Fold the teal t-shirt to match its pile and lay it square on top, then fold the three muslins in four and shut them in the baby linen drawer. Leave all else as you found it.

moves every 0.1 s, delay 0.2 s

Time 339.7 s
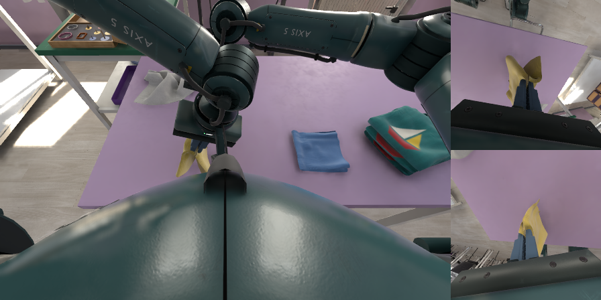C557 R480586328467593484594534501003e569536313 L480586306466593515406466500002e433497305 E500557

R505511500500501504500 L504510500501500504500
R505510501500500504500 L505510500500500504500
R507511500500500504500 L506511499500500503500
R508510500500500504500 L508510499500500503500
R511509500500500504500 L511509500500500504500
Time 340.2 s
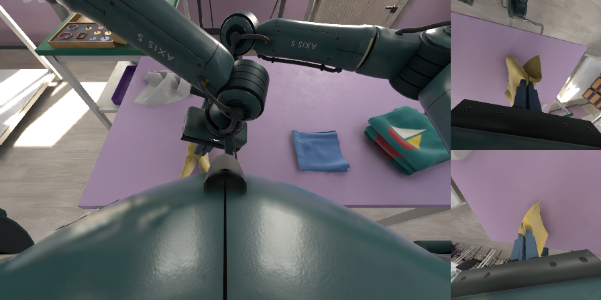C557 R481591328461591484592539500003e573539312 L482591306461591515408461499002e439499306 E500557

R513508500500500503500 L513508500500500504500
R515507500500500502500 L515507500
R516506500 L516506500
R517505501 L518505500
R518505500 L518505500
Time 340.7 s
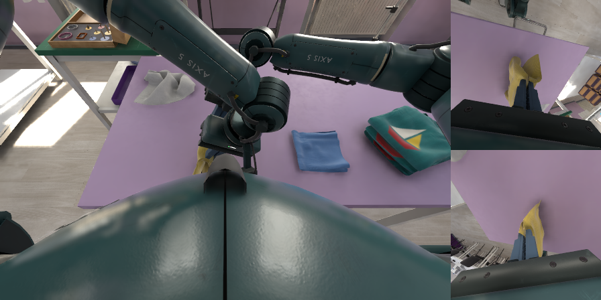C557 R488595328456589484590544500003e581543309 L488595306457589516410456499002e449503307 E500557

R519505500 L518505500
R519505500 L518505500
R518506500 L519506500
R518507500 L518506500
R518508500 L518507501e514513500
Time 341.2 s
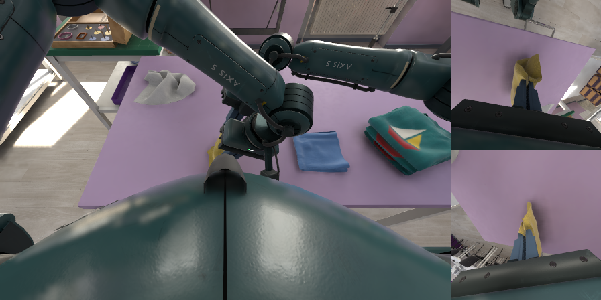C557 R497598328456589485590544500003e589545305 L498598306457589516410457499002e457508307 E500557

R518508500 L518508501e510520503
R517509500 L517510500e509525504
R518510500 L517510500e508525503
R517510500 L516510501e511520500
R516510500 L516510501e511519499
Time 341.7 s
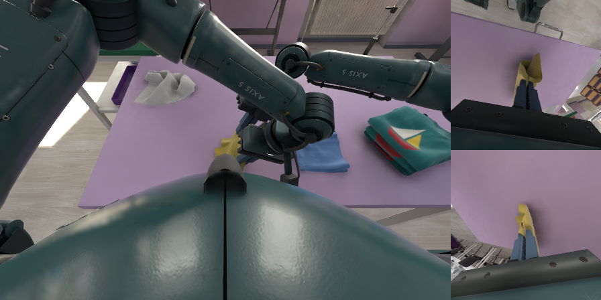C557 R506602328456589484590544500003e595546301 L507602306457589516410457499002e464516308 E500557

R516511500 L515511500e511522499
R515512500 L515512500e511521498
R514512500 L514512500
R512512500 L513512500e512517496
R512512500 L511512500500500500500e509519497
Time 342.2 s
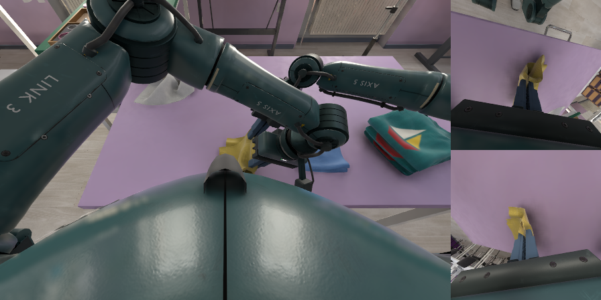C557 R515608328456589484590544500003e601548296 L515608306457589516410457499002e469527308 E500557

R511512500e504502496 L510512501e505524498
R510511500e504501497 L509512501e501529497
R508511501 L508512500e502533497
R507511500 L507511500e501531496
R507510500 L506510500e501529495
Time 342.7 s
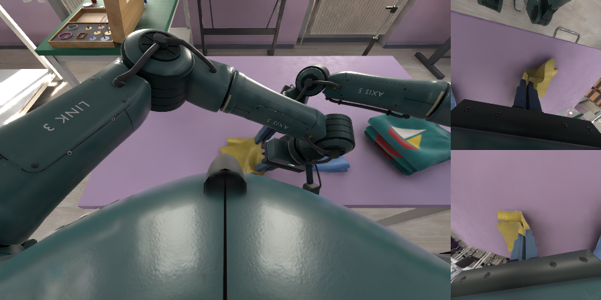C557 R520614328456589484590544500003e604549294 L521614306457589515410457499002e473538306 E500557

R506509500 L506509500e500527494
R505507500 L504508500e501523494
R503505500 L502506500e502517495
L501502500
hold
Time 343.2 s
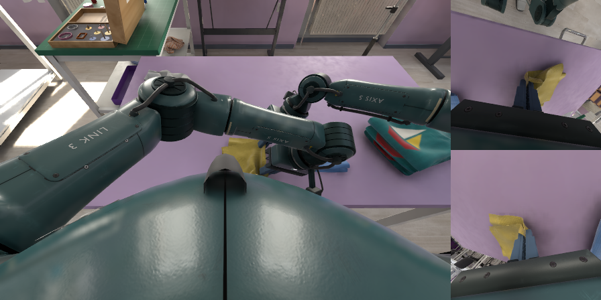C557 R523618328456589484590544500003e605551292 L524618306457589515410457499002e473553303 E500557

hold
R499499500500500500527 L499500500500500500527
R498498500500500499500 L498498500500500501500
R498496500 L497497500
R498495500500500499500 L497496500
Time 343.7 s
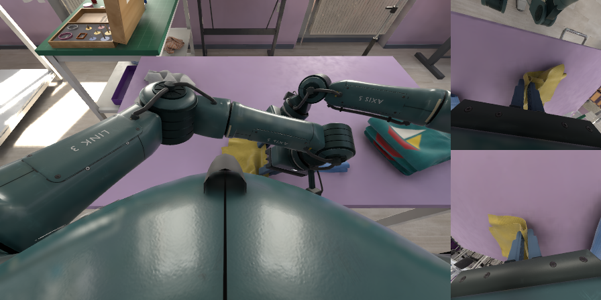C557 R523619328456589484590544500014e605551292 L524619306457589516410457499013e473555303 E500557

R499495500500500498500 L498496500500500499500
R502498500500499497500 L503498500500500497500
R507499500500500495500 L508499500500500495500
R512500500500500493500 L512500500500500493500
R514500500500500492500 L514500500500500491500
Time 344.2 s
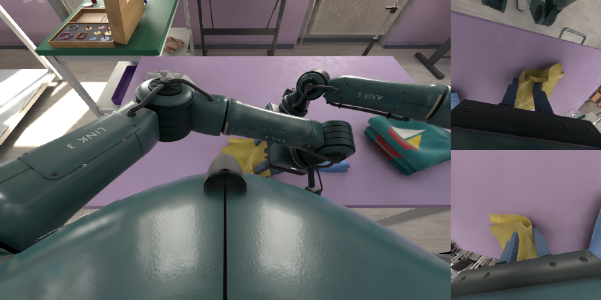C557 R523617328460590484591541501030e604550293 L523617306459590516409459499029e472554304 E500557

R515500500500500491500 L515500500500500490500
R516499500500500490500 L516499500500500490500
R517496500500500490500 L517497500500500490500
R516493499500500490500 L516494500500500490500
R515489499500500490500 L514489501500500490500
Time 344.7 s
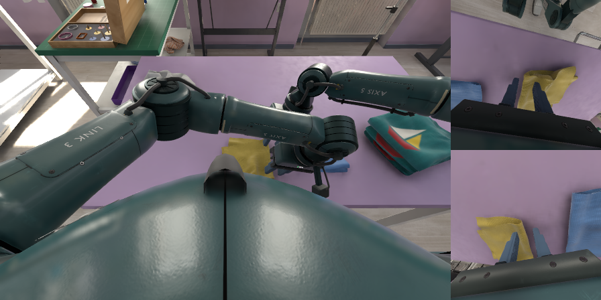C557 R531616328474595485597526501030e604547294 L531617306474595516404474499029e471554304 E500557

R512484500500500491500 L512484501500500491500
R508480500500500491500 L508479500500500492500
R504477500499500492504 L505477499500500492504
R501481502499500495500 L500481500
R501487504 L497487499
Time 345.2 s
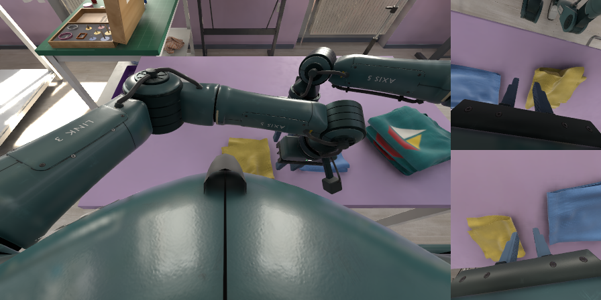C557 R537609328491598485600509501030e604541295 L537609306490598516401490499029e468552306 E500557

R501490504500500500500 L494490499
R501489505 L492489499
R501488506 L488487499
R501487507 L484486499
R501485508 L480485500
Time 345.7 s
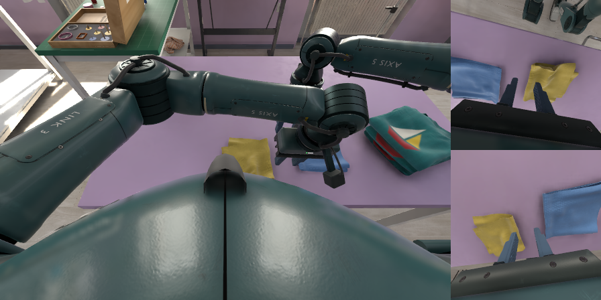C557 R538602330494599484600507500034e603538296 L535602306493599516400493499033e464549308 E500557

R501484509 L476484501500500500500e476483509
R501484509501498500500 L473483501500498499500
R502485509501495500500 L469483502500495499500e469481508
R501485510502493499500 L466484504500492498500e466481506
R501485510503491499500 L463484506500489498500e461483505
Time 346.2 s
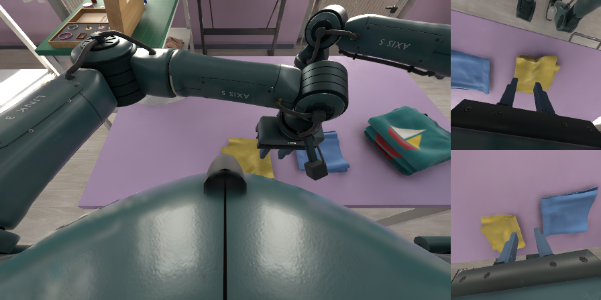C557 R538594334494599485600507502034e602535297 L523593306493599516400494497033e453542312 E500557

R500486510504490499500e497491502 L461485508500488497500
R500487510503490499500 L460486509499488497500
R499486510504490500500 L460486512500488497500
R499491508503490500500 L460491513500488498500
R499491509503490500500 L462492516500488498500
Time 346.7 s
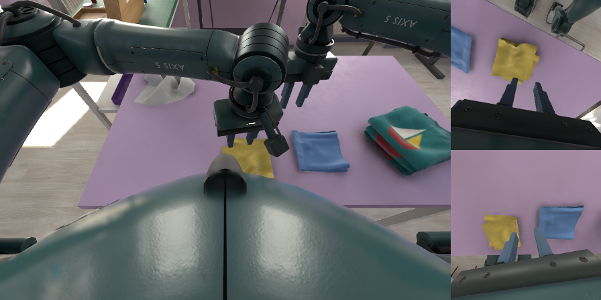C557 R539586340497599489598505519034e600530299 L503585310496599514402499478033e432535314 E500557

R497492508503490499500 L464493517500488497500
R497494507504490499500 L467495519500488497500
R497496506504490499500 L470497519500488497500
R497497505504490499500 L474498519500489498500
R496498505503490500500 L477499519500489498500
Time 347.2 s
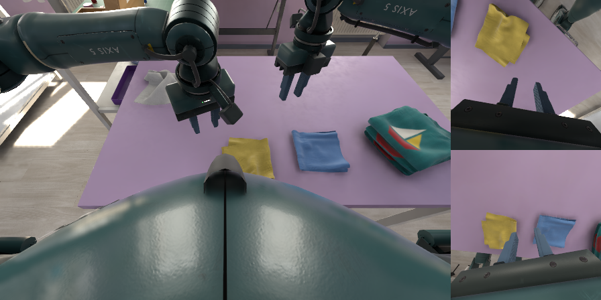C557 R538582344499600495593502537034e598528300 L484582319498599514410504457033e411534309 E500557

R496499504502492500500 L481501518500491498500
R497500503502494500500 L484501516500493498500
L491501509500496499500
hold
hold
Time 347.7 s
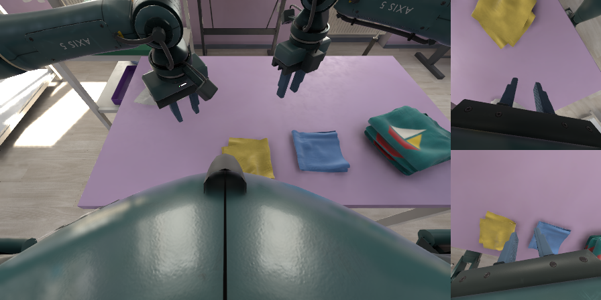C557 R536581346500600500586500550034e596528301 L473581328500599513418507443033e400535304 E500557

L500500500
hold
B500503500
B500508500
B500515500
B500520500
B500525500
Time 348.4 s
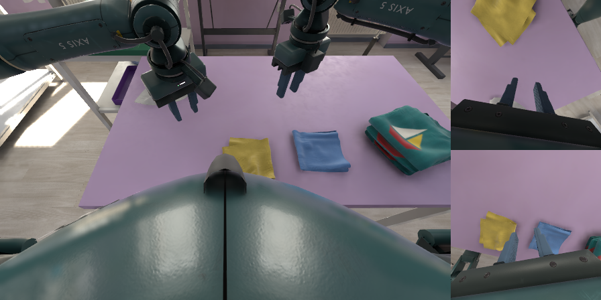C557 R536581346500600500586500550034e595528301 L473581328499599513418507443033e399535304 E500557

B500529500
B500533500
B500536500
B500537500
B499537500
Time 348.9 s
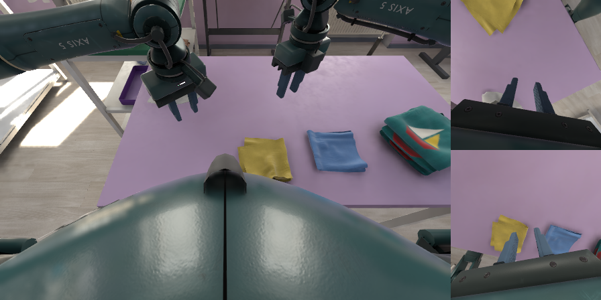C557 R536581346500600500586500550034e596528301 L473581328499599513418507443033e400535304 E500557

B499537500
B500535500
B500532500
R500500501 B500529500
B500524500
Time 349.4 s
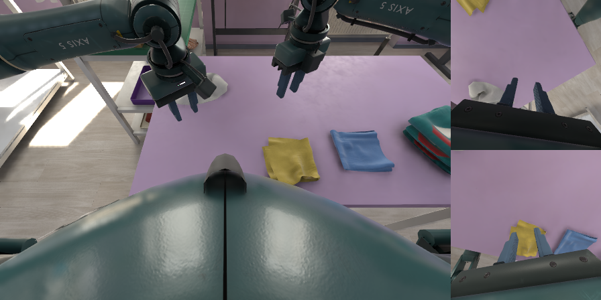C557 R536581346500600500586500550034e596528301 L473581328500599513418507443033e400535304 E500557

B500520500
B500513500
B500508500
hold
hold
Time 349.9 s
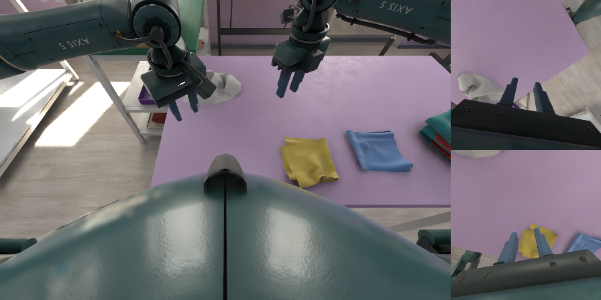C557 R536581346500600500586500550034e597528301 L473582328500599513418507443033e400535304 E500557

hold
R500502500 L500502500
R500508500e500508500 L500508500e500508500
R500517500e500517500 L500517500e500517500
R500524500e500523500 L500524500e500523500
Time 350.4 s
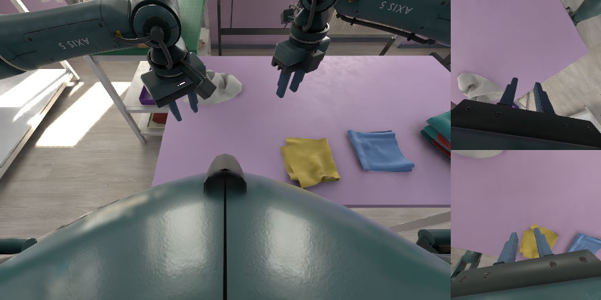C557 R536582346500600500586500550034e596528301 L473582328500599513418507443033e400535304 E500557

R500526500e500524500 L500526500e500524500
R500524500e500524500 L500524500e500524500
R500521500e500523500 L500520500e500522500
R500513500e500516500 L500512500e500516500
Le500506500
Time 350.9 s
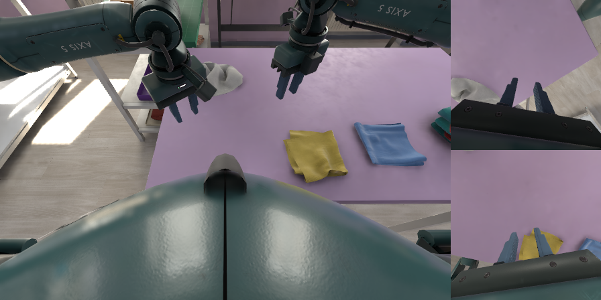C557 R536583346500600500586500550034e596528301 L473583328499599513418507443033e400536304 E500557

L500501500
hold
hold
hold
R500500500 L497499509500498500500
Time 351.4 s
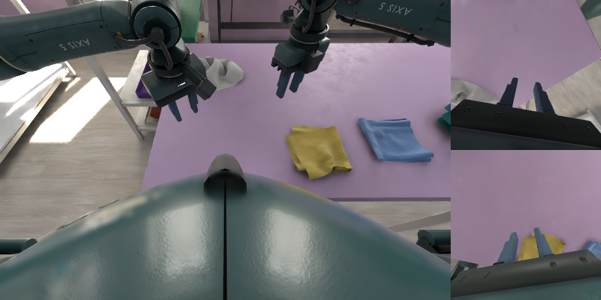C557 R536582346500600500586500550034e596528301 L473582328500599513418507443033e400536304 E500557

L495499519499495500500
L493499527498492499500
L492499530498490499500
L491499534498488499500
L491500536498488499500
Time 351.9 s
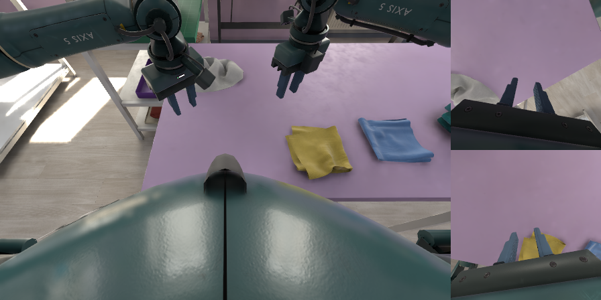C557 R536582346500600500586500550034e596528301 L472582333499599512421507439033e400535304 E500557

L491502538498488499500
L491503539499488499500
L491505540499489499500
L491506540498489499500
L492508538498488500500
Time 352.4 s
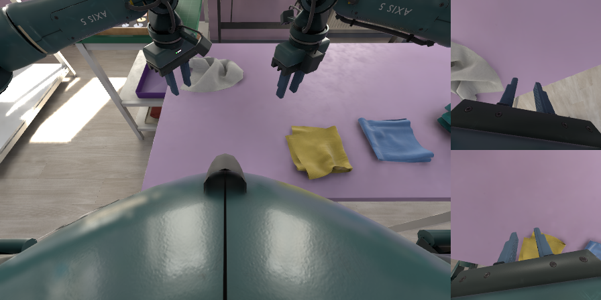C557 R536582346500600500586500550034e596528301 L467582354499600507437505422033e405536307 E500557

L493510536499488500500
L494512533499488499500
L495513530498489499500
L496514526498488499500
L497515523499489499500
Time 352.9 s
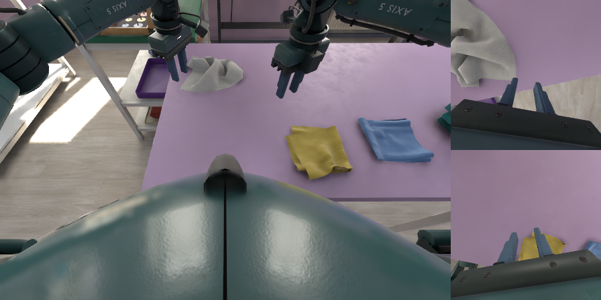C557 R536582346500600500586500550034e596528301 L463586373499600503455502411033e417536311 E500557

L498515518499491500500
L499515514499493500500
L500515511
L499514508
L500512505
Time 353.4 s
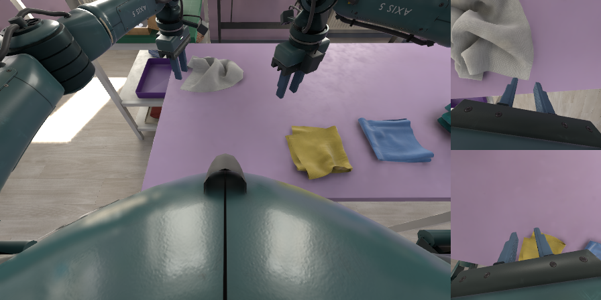C557 R536582346500600500586500550034e596528301 L461594384500600499472499404033e433538314 E500557

L500511504
L500507502
hold
hold
L501505500
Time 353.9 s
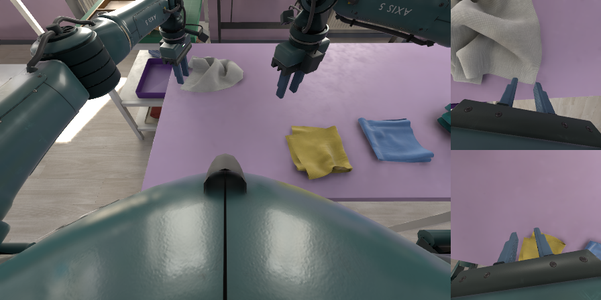C557 R536582346500600500586500550034e596528301 L461600386500600500473500404033e441540314 E500557

L503510501501499500500
L503513501
L502511500
L501507500
hold
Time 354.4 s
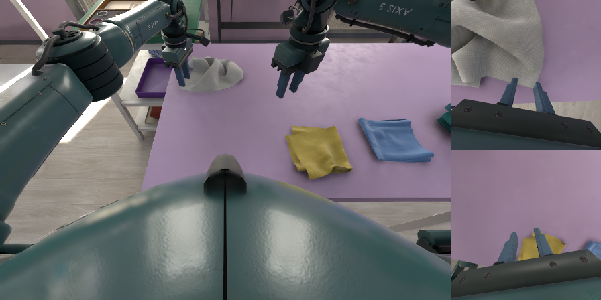C557 R536582346500600500586500550034e596528301 L462603386500600500473500404033e442542314 E500557

hold
hold
L500501500
L500502500
L500503500
L500503500
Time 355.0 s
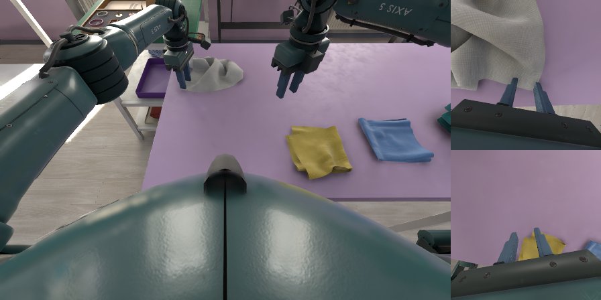C557 R536582346500600500586500550034e596528301 L462605386500600501473501404033e444543313 E500557

L500503500
L500503500
L500504500
hold
L500503500500500500495
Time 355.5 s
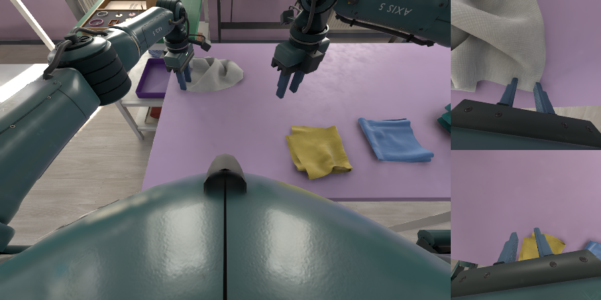C557 R536582346500600500586500550034e596528301 L462606387500600501473501404033e445543313 E500557

hold
hold
L500504500
L500504500500500500494
hold
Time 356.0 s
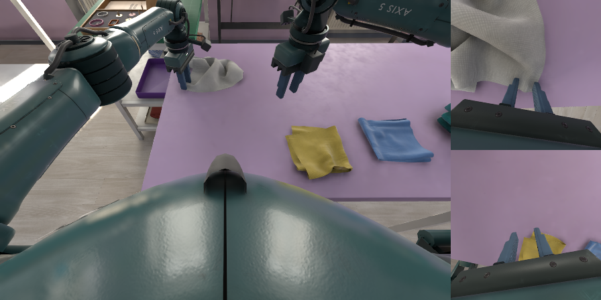C557 R536582346500600500586500550034e596528301 L462606387500600501473501404029e445543313 E500557

L499503500
hold
L499503500500500500496
hold
L500504500
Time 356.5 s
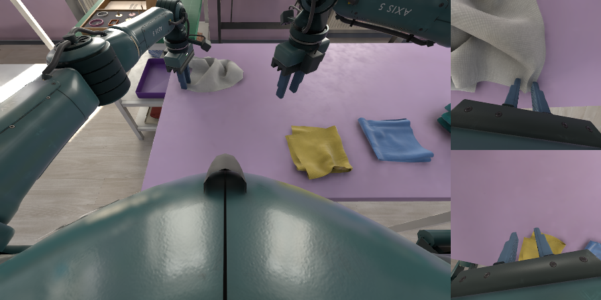C557 R536582346500600500586500550034e596528301 L462606386500600501473501404023e444543313 E500557

hold
L500503500500500500494
hold
hold
hold
L500504500500500500493
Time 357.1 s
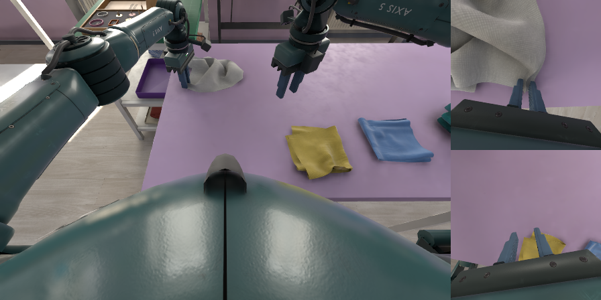C557 R536582346500600500586500550034e596528301 L462606386500600501473501404013e444543314 E500557

L500504500500500500493
hold
L499503501499500500495
hold
L500504500
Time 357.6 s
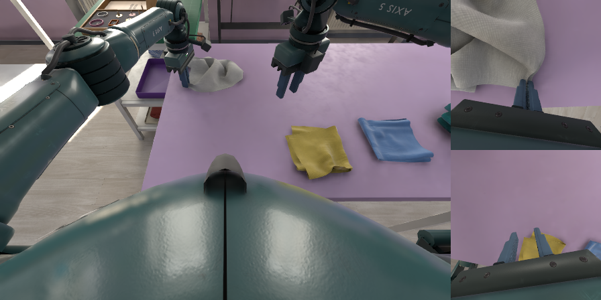C557 R536582346500600500586500550034e596528301 L462606386500600501473501404003e444543314 E500557

hold
L500503500
hold
hold
hold
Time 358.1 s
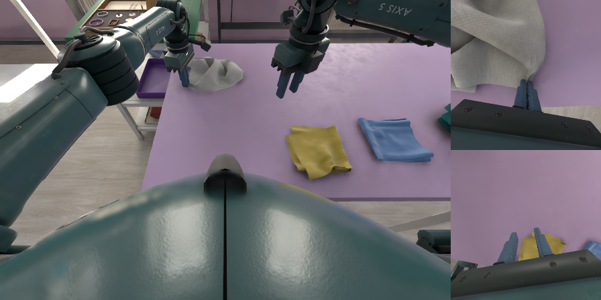C557 R536582346500600500586500550034e596528301 L462606387500600500473500404002e448543313 E500557

hold
R500499500501499501506 L500499499e482502501
R500499499503499503500 L500494499e477501501
R500498499504498505500 L500489498e481497501
R500497498506498506500 L501485498
R500498498506497506500 L501484498
R500499498506497506500 L501483497
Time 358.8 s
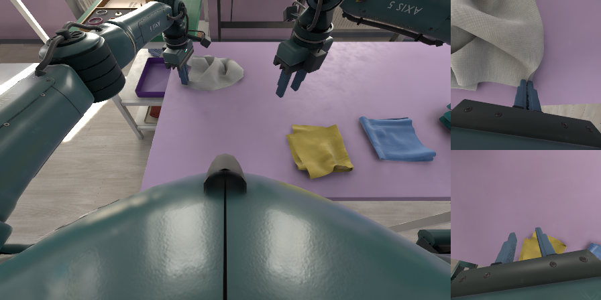C557 R536580345496600504586501552040e599528299 L462603386500600500473500404002e442542314 E500557

R500498499506497506500 L502482496
R499497498506498507500 L502481495
R499497498506498507500 L502479495
R500497497506497507500 L503477494
R499497497507497506500 L503476493
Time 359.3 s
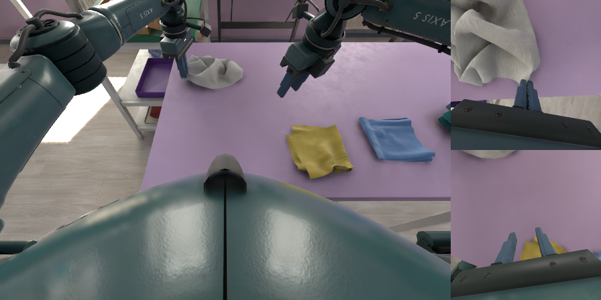C557 R535579345484598514583505556040e606530294 L463594384500600500473500404002e436538314 E500557

R499497497507497506500 L504475493
R499497498506497506500 L504474492
R499497497506497507500 L505473491500499500500
R499496497506497507500 L505472490500497500500
R499496497506497507500 L505471489500494500500
